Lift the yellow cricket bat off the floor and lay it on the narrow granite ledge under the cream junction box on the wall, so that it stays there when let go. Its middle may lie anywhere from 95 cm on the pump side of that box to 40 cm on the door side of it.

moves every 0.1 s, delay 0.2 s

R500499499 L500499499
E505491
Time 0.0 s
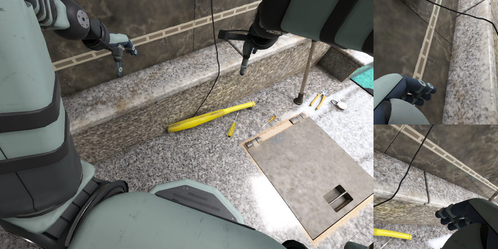C561 R545585354500600500529500596081t513490603i518589604m503590605r489590602e564514269 L455589355500600500471500404081t513510603i518411604m503411605r489410602e470503281 E518561

E514471
E524452
E526448
E519463
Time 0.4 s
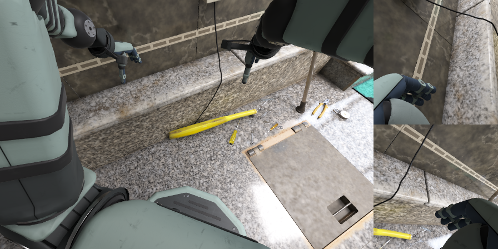C556 R550586350500600500534500594081t513490603i518589604m503590605r489590602e566515264 L461590356500600500466500406081t513510603i518411604m503411605r489410602e472505281 E520555

hold
hold
hold
hold
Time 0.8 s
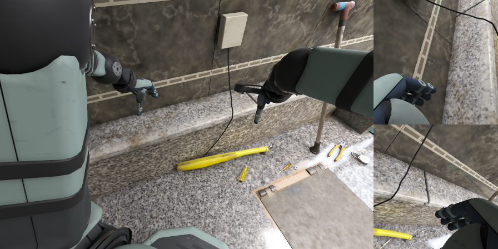C549 R558589345500600500540500592081t513490603i518589604m503590605r489590602e568518258 L469592356500600500460500408081t513510603i518411604m503411605r489410602e475507281 E524548

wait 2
R501499499 L504505499501500499500
R502499499 L508512499502500497500
R503498499500500501500 L513521499502500494500
R503497498 L517530500503501492500
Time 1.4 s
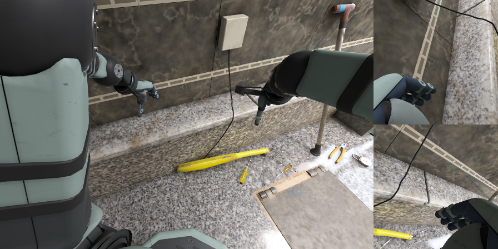C549 R558589345500600500540500592081t513490603i518589604m503590605r489590602e568518258 L470594356502600501460501408081t513510603i518411604m503411605r489410602e476508282 E524548

R504497498500499502500 L522537500504501490500
R505497498 L526543500505500489500
R506497497500499502500 L527545499505500488500
R506496497500500502500 L527545500505501488500
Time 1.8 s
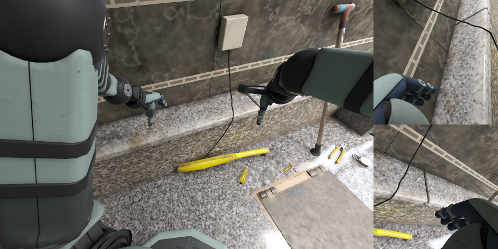C549 R560588344498600500539501592081t513490603i518589604m503590605r489590602e570517257 L478608357514599506460511409081t513510603i518411604m503410605r489410602e474513294 E524548

R507495497500500502500 L528544500505500488500
R508494497500499503500 L529544501505499488500
R509494496500499503500 L530543501504498489500e504548537
R509494496500499503500 L532541502503497490500
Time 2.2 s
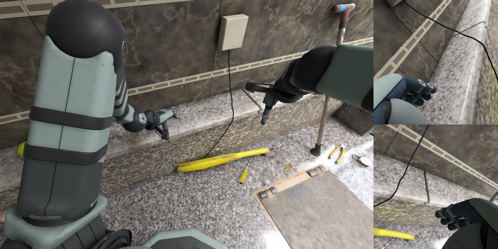C549 R562586343495600500538502592081t513490603i518589604m503590605r489590602e574517255 L491628357531594512463524410081t513510603i518411604m503410605r489410602e470529313 E524548

R509494496500499503500 L535540503502495491500
R509494497500499503500 L536538504501493491500
R508494497500499503500 L539535504499492493500
R507495497500499503500 L542531506496490495500
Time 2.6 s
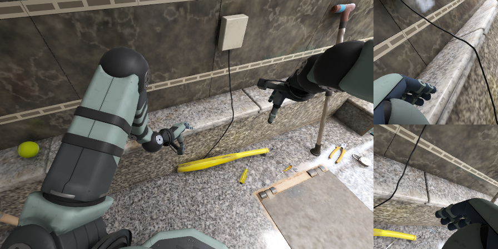C549 R566584342490600500537504593081t513490603i518589604m503590605r489590602e578517252 L505646359543588518472532409081t513510603i518411604m503410605r489410602e476548322 E524548

R506495497 L541521508495488497500e495522508
R505496498500499502500 L537513509493486499500e494520507
R505496498 L533506510492485501500e500518504
R506497498500500502500 L531501509491485503500
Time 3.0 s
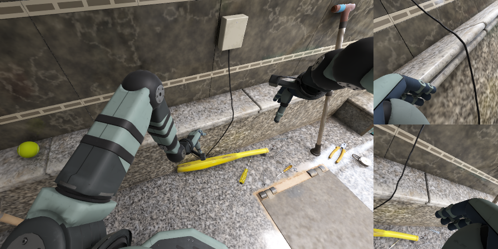C549 R569582341487599500535505593081t513490603i518589604m503590605r489590602e581517250 L523658362546586520489528405081t513510603i518411604m503410605r489410602e476558325 E524548

R504496498 L527497509490486504500
R503497498500499501500 L523495508490487504500
R503497498500499501500 L518494506491489504500
R503498498 L515493505493491503500
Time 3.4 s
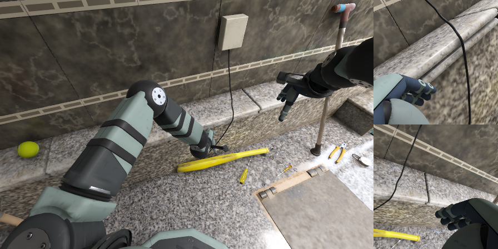C549 R571580341485599499535506594081t513490603i518589604m503590605r489590602e583517249 L536658367540590516509513401081t513510603i518411604m503410605r489410602e481563324 E524548

R502498499500500501500 L511494503495494502500
R501498499 L506496502497496502500
L503497501
L501498500500499500500
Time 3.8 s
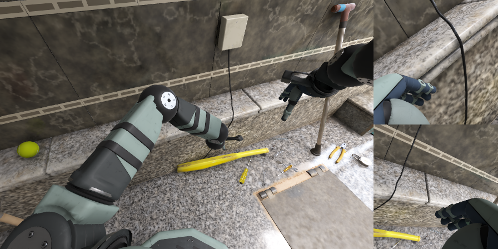C549 R572580340483599499534507594081t513490603i518589604m503590605r489590602e584517249 L541656368535593511521504402081t513510603i518411604m503410605r489410602e486564322 E524548

hold
L500500499500500500500
hold
L500499500
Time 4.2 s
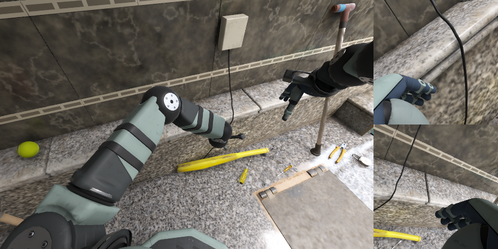C549 R572580340483599499534507594081t513490603i518589604m503590605r489590602e584517248 L542656369534593512523504403081t513510603i518411604m503410605r489410602e487564322 E524548

hold
R499499499
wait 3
R500501499 L499501499
R500504499e501507502 L499505499e501507500
R500509499e501512502 L500510499e501512500
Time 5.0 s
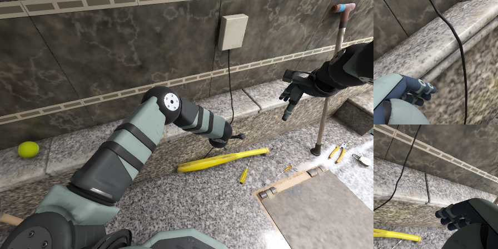C549 R572580340483599499534507594081t513490603i518589604m503590605r489590602e584517248 L542656369534593511522504403081t513510603i518411604m503410605r489410602e487564322 E524548

R499514499e500517502 L500514500e500517500
R499518499e499520502 L500518500e500520500
R499523500e500523502 L499522500e501524500
R500526500e501524503 L500526499e502527500
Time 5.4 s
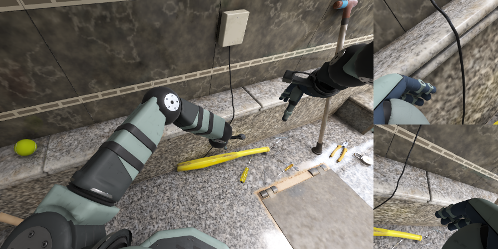C549 R572580340483599499534507594081t513490603i518589604m503590605r489590602e584517249 L542656369534593511522504403081t513510603i518411604m503410605r489410602e487564322 E524548

R500525499e501523503 L500525499e502526500
R500520499e500522502 L500520500e501522500
R499520499e500522502 L500519500e500522500
R499519499e500522502 L499519499e500522500
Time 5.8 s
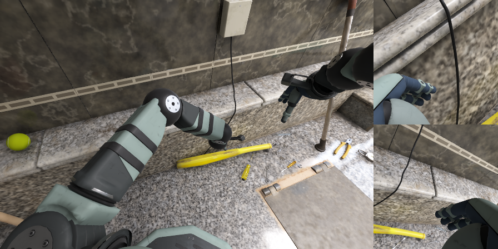C549 R572581340483599499534507594081t513490603i518589604m503590605r489590602e584518249 L542658369534593511522504403081t513510603i518411604m503410605r489410602e488565322 E524548

R500520500e500522502 L499520500e500522500
R500520500e500522502 L500520500e501523500
R499520499e499521502 L500521499e501523500
R499519499e499521501 L500519499e500521500
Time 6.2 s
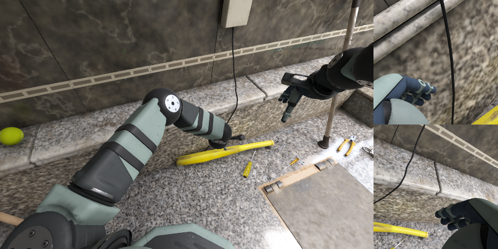C549 R572581340483599499534507594081t513490603i518589604m503590605r489590602e584518249 L542658369534593511522504403081t513510603i518411604m503410605r489410602e487565322 E524548

R500519499e500522501 L500519500e500522500
R500521500e500523502 L500521500e501523500
R500521500e500523502 L499522500e501523500
R499521499e500522502 L499521500e500523500
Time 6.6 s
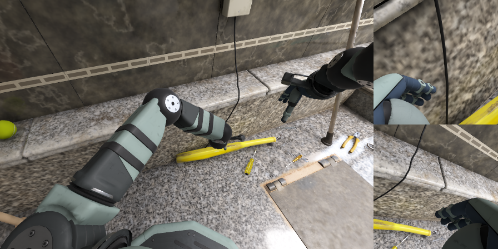C549 R572581340483599499534507594081t513490603i518589604m503590605r489590602e584518249 L542658369534593511522504403081t513510603i518411604m503410605r489410602e488565322 E524548

R499519499e500521501 L500518500e500521500
R500518499e500521501 L500518499e500521500
R500520500e500522502 L500520499e501522500
R500521500e500522502 L500521500e501523500
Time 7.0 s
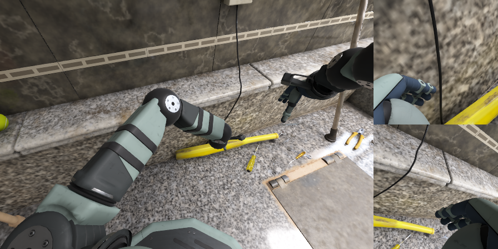C549 R572581340483599499534507594081t513490603i518589604m503590605r489590602e584518249 L542658369534593511522504403081t513510603i518411604m503410605r489410602e488565322 E524548

R499520500e500521502 L500520500e501522500
R499518499e500520501 L500518500e500520500
R500518499e500520501 L500518500e500520500
R500518499e500521501 L500518500e500520500
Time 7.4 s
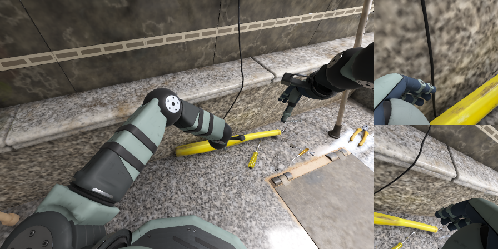C549 R572581340483599499534507594081t513490603i518589604m503590605r489590602e584518249 L542658369534593511522504403081t513510603i518411604m503410605r489410602e488565322 E524548

R500516500e499520501 L500515499e499519500
R500511500e498517500 L499511499e499515500
R499506499e498511501 L499506500e500509500
R499502499
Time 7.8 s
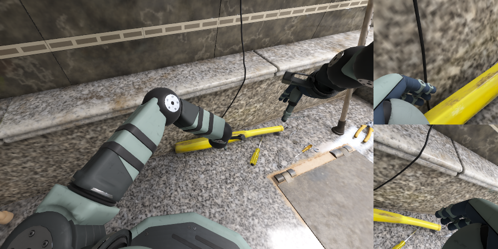C549 R572580340483599499534507594081t513490603i518589604m503590605r489590602e584517249 L542656369534593511522504403081t513510603i518411604m503410605r489410602e487564322 E524548

hold
R500500500
hold
hold
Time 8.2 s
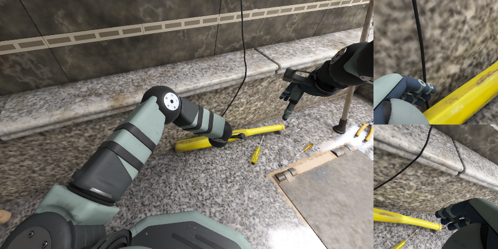C549 R572579340483599499534507594081t513490603i518589604m503590605r489590602e584517249 L542656369534593511522504403081t513510603i518411604m503410605r489410602e487564322 E524548

L503502505
L506505511
L510510519500500499500
L512515525499500498500
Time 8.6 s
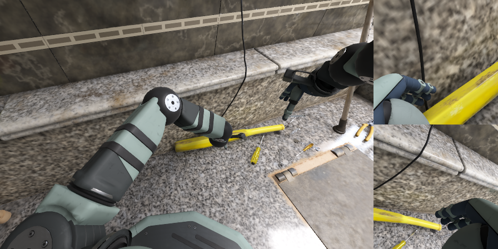C549 R572579340483599499534507594081t513490603i518589604m503590605r489590602e584517249 L543657371534593511522504403081t513510603i518411604m503410605r489410602e488566322 E524548

L512522525
L511527521500500498500t500499501i500502501m500502500r500502500
L507529512t500496501m500501500r500505500
L503529504t500487503i500507502m500504501r500506500
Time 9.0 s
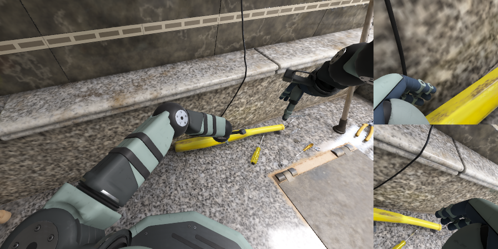C549 R572579340483599499534507594081t513490603i518589604m503590605r489590602e584517249 L548666381536593510522502403081t513510603i518411604m503411605r489410602e493579320 E524548

L500528500t500497501i500502501m500503500r500502500
L500525499t500498500i500504500m500505500r500503500
L499518500t500500499i500503499r500503500
L500513500t500497500i500498500m500504500r500505500
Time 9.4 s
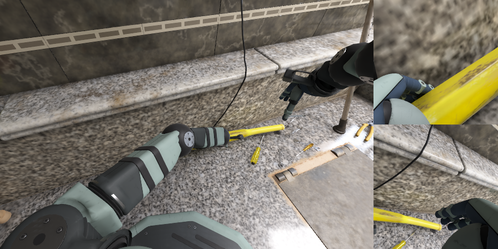C549 R572579340483599499534507594081t513490603i518589604m503590605r489590602e584517249 L549678382536593510522502403076t513504605i518416606m503415605r490415602e496592315 E524548

Lt500497500m500505500r500501500
L499503500t500493501i500505501m500502500r500501500
Li500509501m500501500r500501500
L499499501t500494501i500507500
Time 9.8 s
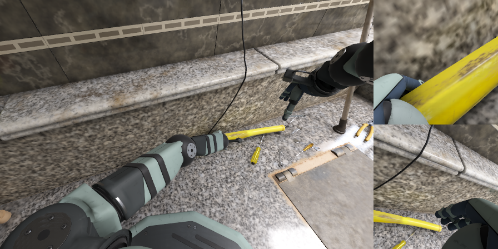C549 R572579340483599499534507594081t513490603i518589604m503590605r489590602e584517249 L549682383536593510522502402070t513500605i518416606m503420605r490418602e497597313 E524548

Lt500503499i500492498m500501500
L499499501t500501499i500493498m500505500r500504500
L499499501i500498498r500505500
L500499501t500497499i500507499m500505500r499500500
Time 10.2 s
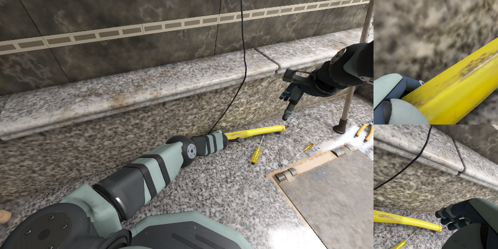C549 R572579340483599499534507594081t513490603i518589604m503590605r489590602e584517249 L549682383536593511522503403066t513498605i518418606m503421605r490420602e497598313 E524548

L500499501t500497500i500510500m500505500r500498500
L499499501t500496500i500510500m500505500r500497500
L499499501t500495500i500505500m500505500
L499499501i500503500m500505500
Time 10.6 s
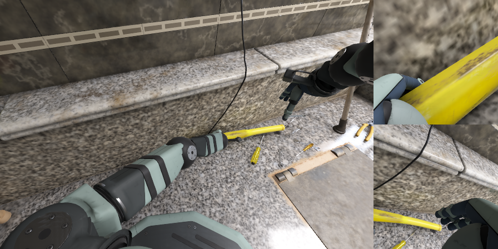C549 R572579340483599499534507594081t513490603i518589604m503590605r489590602e584517249 L549682384536593510522502402055t513495605i517427606m504427605r489421602e497598312 E524548

Lt500496500i500504500m500505500
Lt500496500i500505500m500505500
Lt500496500m500501500
Lt500496500i500504500m500499500
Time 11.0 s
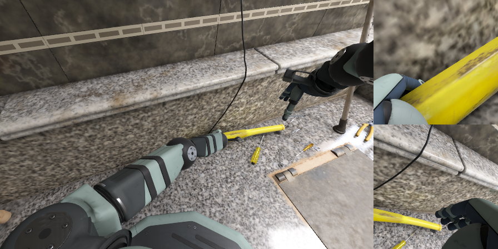C549 R572579340483599499534507594081t513490603i518589604m503590605r489590602e584517249 L549682384536593511522502403045t513490605i517432606m504433606r489420602e498599312 E524548

Lt500499500i500502500m500501500r500501500
Lt500490499i500507499m500505499r500502500
Lt501478495i500513497m500509498r500504500
Lt502471491i500517496m500510497r500505500
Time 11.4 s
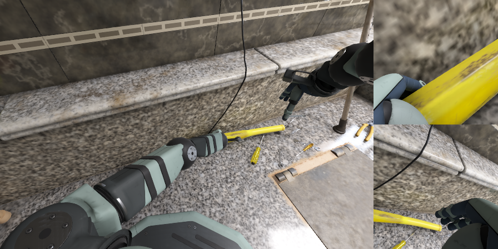C549 R572579340483599499534507594081t513490603i518589604m503590605r489590602e584517249 L549682384536593511522502403039t513486604i517435606m504434605r490421602e498599312 E524548

Lt503468488i499520494m500510497r500506500
Lr500506500
Lt503467487i499524493m500514496r500506500
Lr500506500
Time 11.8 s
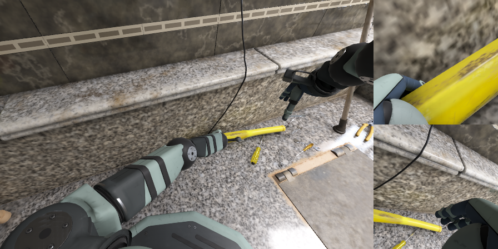C549 R572579340483599499534507594081t513490603i518589604m503590605r489590602e584517249 L549682384536593510522502403032t513481604i517436605m503436605r490427602e498599312 E524548

L499495500r500506500
L500489500r500506500
L501480498500499500500r500505499
L502472495500498500500r500505499
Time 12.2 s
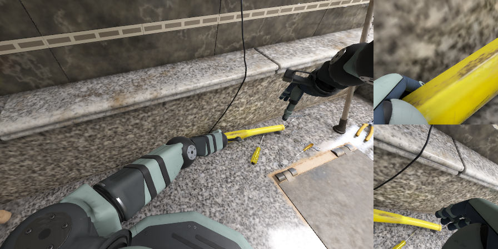C549 R572579340483599499534507594081t513490603i518589604m503590605r489590602e584517249 L549680384536593511522503403032t513481604i516437605m503437605r490435602e497596313 E524548

L502465492500497500500
L504463487500496500500
L505466485500495500500
L505471486500494500500
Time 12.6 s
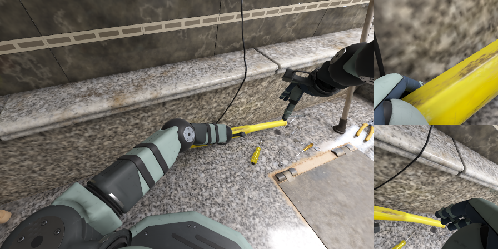C549 R572579340483599499534507594081t513490603i518589604m503590605r489590602e584517249 L550667381536592512527503404032t513482604i516437605m503437605r489437602e496581318 E524548

L505477488500495500500
L503484492500497500500
L502490495500498500500
hold
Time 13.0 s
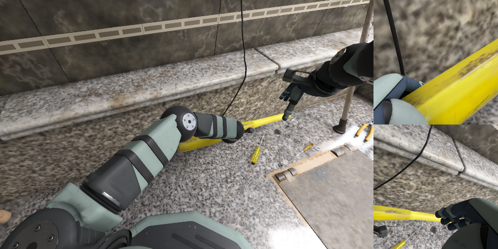C549 R572579340483599499534507594081t513490603i518589604m503590605r489590602e584517249 L552658376535592515533503406032t513482604i516438605m503438605r489437602e497573317 E524548

hold
L499499500
hold
L498495499
L496490496
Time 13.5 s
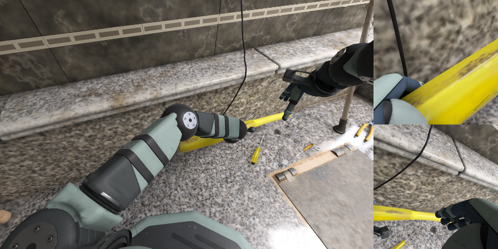C549 R572579340483599499534507594081t513490603i518589604m503590605r489590602e584517249 L552657376535592515534503406032t513482604i516438605m503438605r489437602e497573317 E524548

L491481493
L486472490
L481463486
L479457483
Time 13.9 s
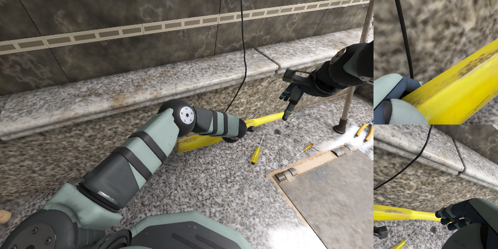C549 R572579340483599499534507594081t513490603i518589604m503590605r489590602e584517249 L549651373535592515534503406032t513482604i516438605m503438605r489437602e493565319 E524548

L477454482
L476453481e469464501
L475453481e468465498
L475453482t502466486m501512497r500503500
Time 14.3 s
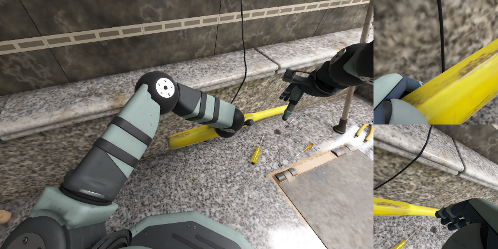C549 R572579340483599499534507594081t513490603i518589604m503590605r489590602e584517249 L540633366535592516534503406032t513482604i516438605m503438605r489437602e481548320 E524548

L476452481499500499500
L476453481
L475453482500500500500
L475453482e471466478
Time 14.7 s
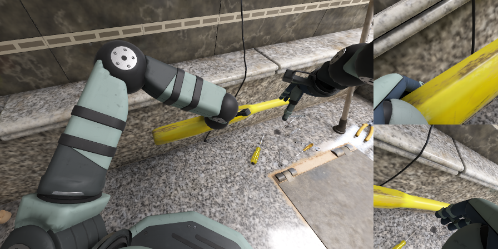C549 R572580340483599499534507594081t513490603i518589604m503590605r489590602e584517249 L530614358536592515534502406032t513482604i516438605m503438605r489437602e468533316 E524548

L472454484e467468475
L469455487
L465459491
L461461496
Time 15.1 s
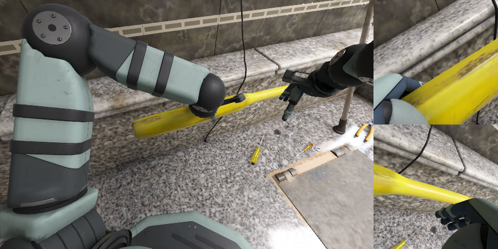C549 R572580340483599499534507594081t513490603i518589604m503590605r489590602e584517249 L518594351536592515534502406032t513482604i516438605m503438605r489437602e453520307 E524548

L456466501500501500500
L453471506
L451476510500501500500
L451480514
